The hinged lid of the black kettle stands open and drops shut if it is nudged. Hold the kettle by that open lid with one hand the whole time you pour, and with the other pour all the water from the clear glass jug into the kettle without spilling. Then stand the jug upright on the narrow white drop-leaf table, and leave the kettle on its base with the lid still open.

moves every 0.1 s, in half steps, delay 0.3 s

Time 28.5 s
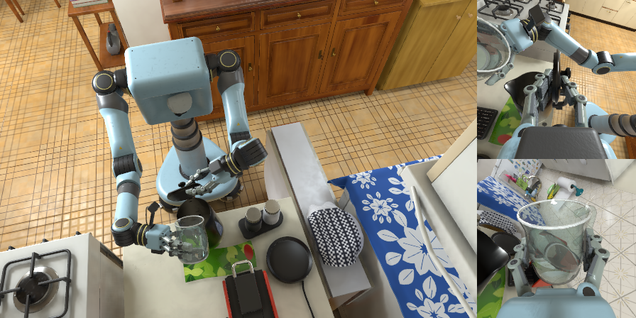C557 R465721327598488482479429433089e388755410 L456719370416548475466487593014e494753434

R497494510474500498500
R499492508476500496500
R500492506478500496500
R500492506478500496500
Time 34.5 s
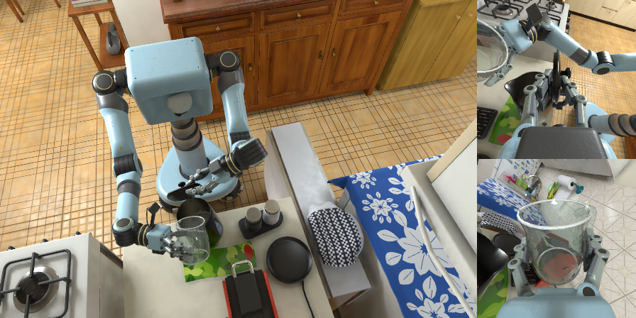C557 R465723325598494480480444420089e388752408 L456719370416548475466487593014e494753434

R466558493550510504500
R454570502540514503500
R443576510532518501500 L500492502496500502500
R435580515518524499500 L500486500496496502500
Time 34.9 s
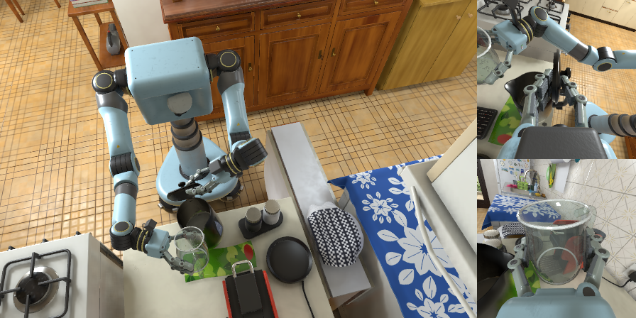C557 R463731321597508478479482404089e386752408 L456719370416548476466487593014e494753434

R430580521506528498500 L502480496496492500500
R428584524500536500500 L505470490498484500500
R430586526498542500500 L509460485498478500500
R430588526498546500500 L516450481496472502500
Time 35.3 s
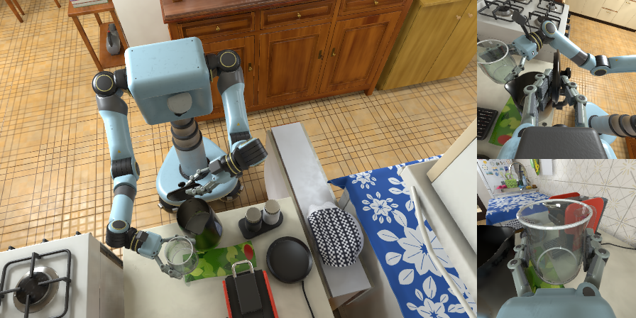C557 R451748322593514465465500406089e379772417 L456718369416547474464487593014e494752434

R432586527498544500500 L520444480496466502500
R444582522498536500500 L526444476498460502500
R459574517498526500500 L530444476498458500500
R477558510498514500500 L536448477496458500500
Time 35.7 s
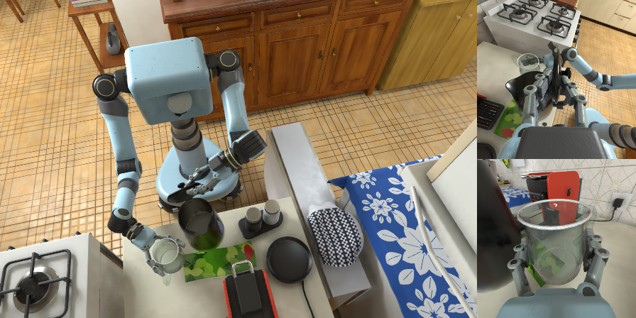C557 R436766327578514440439500421089e374792436 L458711365421547461450487585014e494749432

R489544507498506500500 L540450477496458500500
R498530504500502500500 L544456479496460502500
R498522502 L548460482498460502500
R500514502 L551464484498458500500
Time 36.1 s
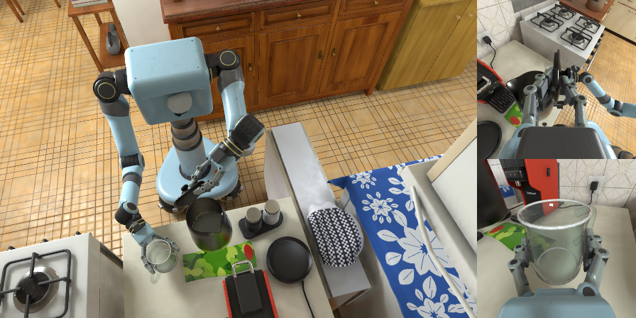C557 R428780330568513428427500431089e372799446 L465701360436548440427487567014e494743431

R500510502498500500515 L555468484498458498500
L557474487496458498500
L561478489496458500500
L565484489496458500500
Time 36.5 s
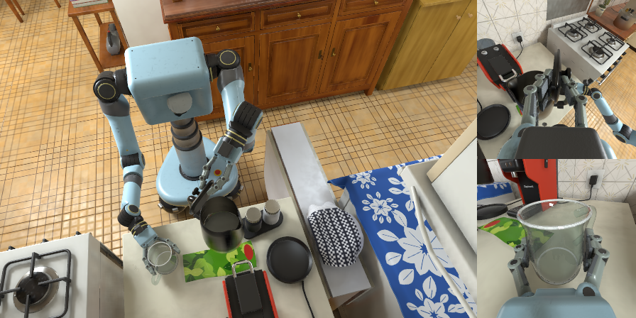C557 R428785330568513427427500432089e372799447 L475694355456548424411486543014e494739430

L567486489498458500500
L569492487498458498500
L569496485496458498500
L570498483494458498500
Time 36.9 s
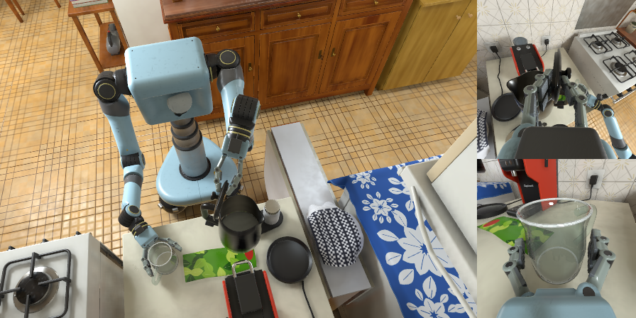C557 R428785330568513427427500432104e372800447 L487691352479547414402486516014e493738430

L570502481492460497500
L568506481492460497500
L566512483492458497500
L559514485494458496500
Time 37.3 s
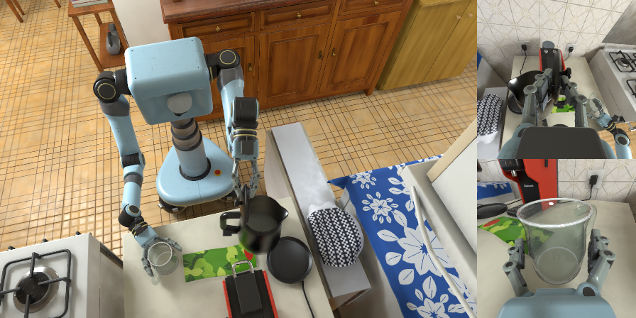C557 R428785330568513427427500432104e372800447 L502691348505545411402486487014e493739430

L555516484494458496500
L549520484494460496500
L542524481496460496500
L536528477498458496500
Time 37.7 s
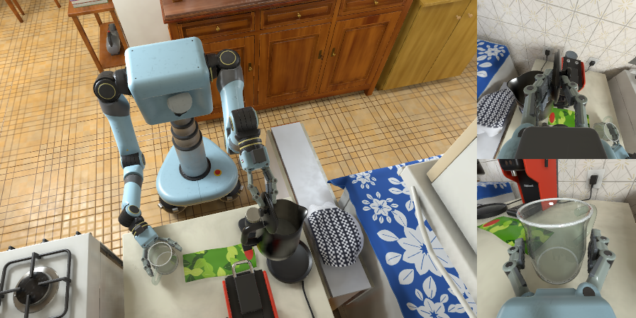C557 R428785330568513427427500432104e372800447 L515695344531542414409486460014e490741430

L530530472498458498500
L522534470498460498500
L517536467498460496500
R498498502500500500500 L509536469500464496500
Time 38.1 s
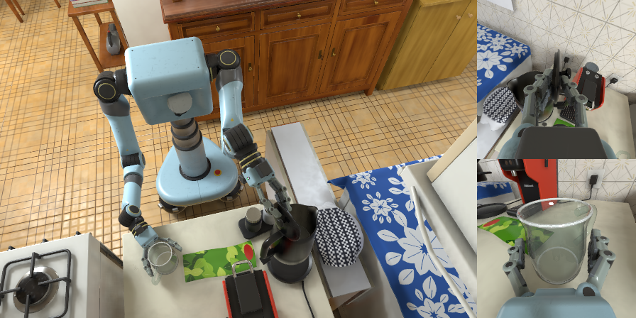C557 R428785330568513427427500432104e372800447 L524701338555539427425486436014e486741429

L504536470500468496500
L500532476500476498500
R500496502 L498528480500482498500
L495520486500486498500
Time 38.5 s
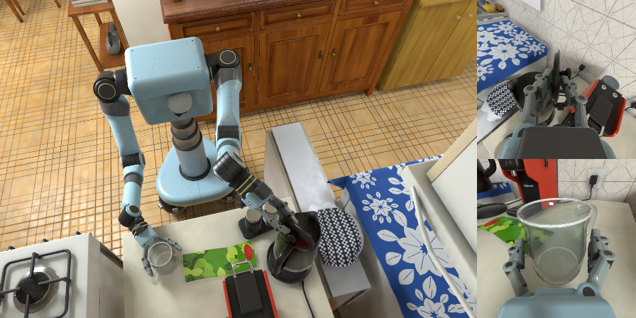C557 R428785330567513427427500432104e372800447 L528709331573538444445486418014e482732428

L497516492500490498500
L496512498
L496510500502498498500
L498504502
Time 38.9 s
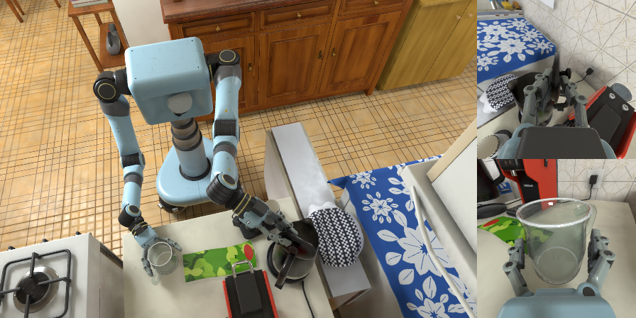C557 R428785330567513427427500432104e372800447 L528716327580538454457485411014e481722427

hold
hold
L500494504500500496500
hold
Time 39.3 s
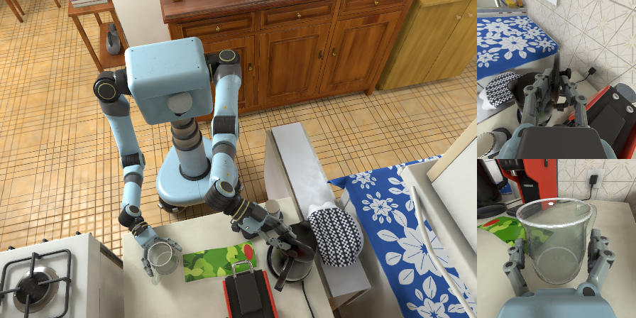C557 R428785330568513427427500432104e372800447 L528718326581539456458486410014e481721427

hold
R489496511 L498494506500500496500
R478494522 L497498512
R461492539 L497504516
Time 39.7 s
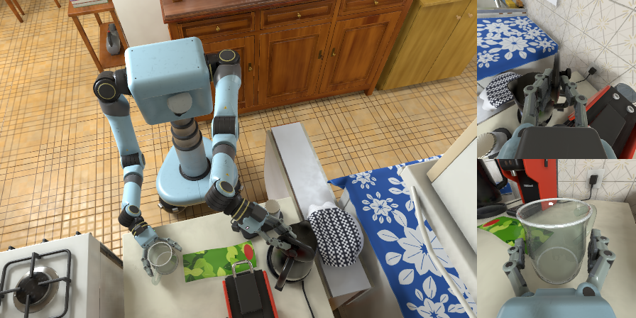C557 R428785330568513427427500432104e372800447 L528719326581538456458486410014e481721427

R452490550 L499510518
R445486558500500500500 L499514514500498496500
R447484560 L499518508
R451482562502496502500 L496516502
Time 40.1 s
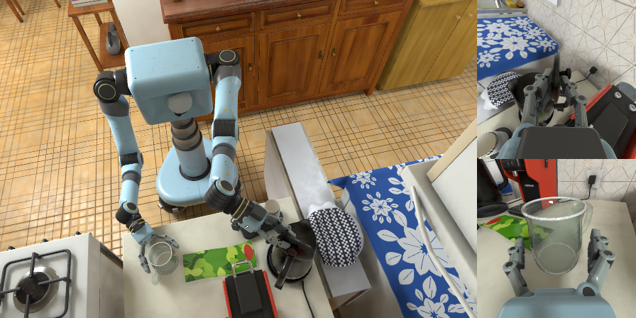C557 R423784335567513427427500432104e365803452 L528720328581538456458486410014e480729428

R455482565504494502500 L492516499500500496500
R460482569506494506500 L490508499500500494500
R464484569505494508500 L492504499
R473486556501496508500
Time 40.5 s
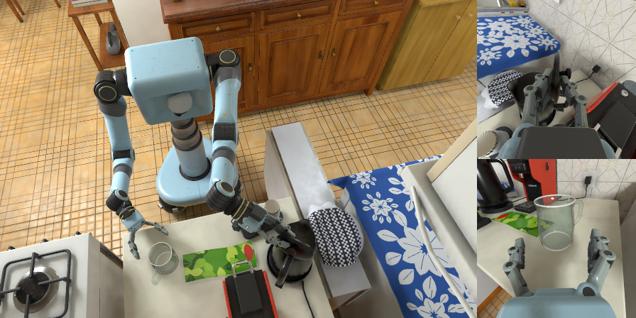C557 R413782348568515428427500431104e352805461 L528725329582538457458487410014e480733428

R481490539500498506500 L498502500500502500535
R492494519
L500502502500500500500
R500500500
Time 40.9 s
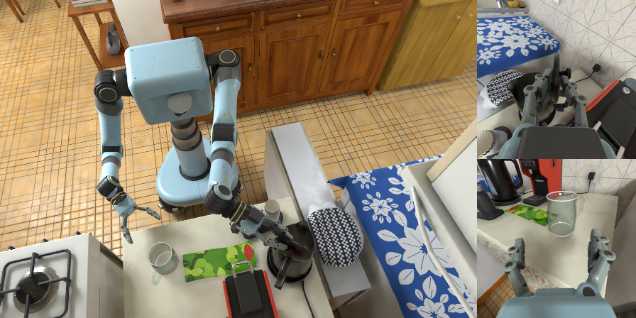C557 R406779360569520430429498430104e340804467 L526726328582536457458488410014e479733428

hold
hold
L498500502
L496498504
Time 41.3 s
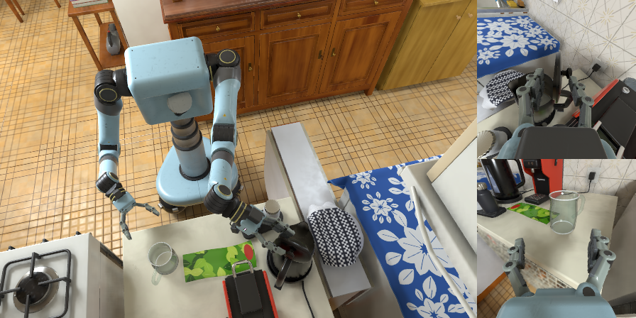C557 R405779361569521430429497429104e339803467 L526726328582536456458488410049e479733428

L490494505
L481486511
L473478516
L466466519
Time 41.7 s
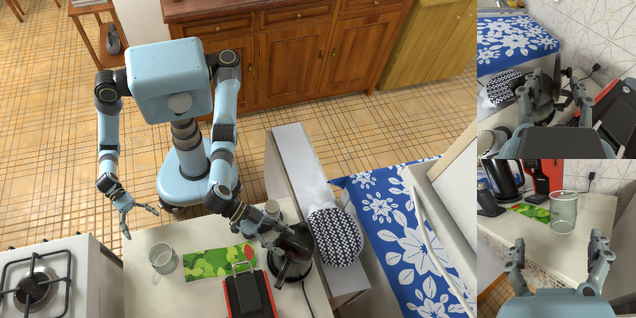C557 R405779361569521430429497429104e339804467 L526726328582536456458488410049e479734428

L458458521500500504500
L450466518494500520500
L445486512489500537540
L443508506488502549540
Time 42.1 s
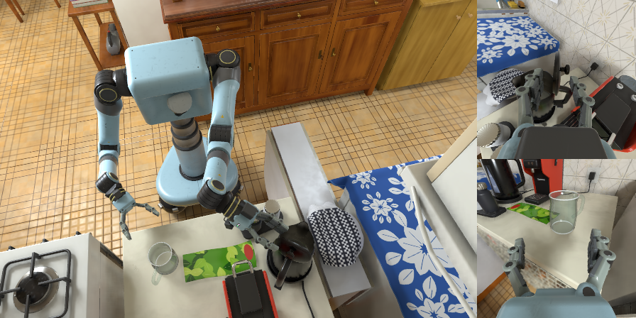C557 R405779361569520430429497429104e339804467 L520721331582537456457488410049e474735428

L446524500488502553540
L444534496490502553540
L440538495492504554531
L434542495496504556500
